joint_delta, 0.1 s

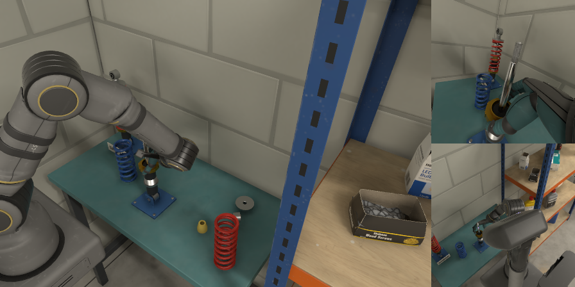R joints 39 29 12 116 57 61 -93, 410 -7 165, -26 51 -82, 81 57 10, 50, tips 13 8 105, 18 66 105, 3 75 105. Torso joints 520. Base. Camera -43 -564 785, 64 46 -62, 59 -81 1

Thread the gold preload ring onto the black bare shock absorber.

R501563501492512466451485t500511500i500497500m500491499 B500500500
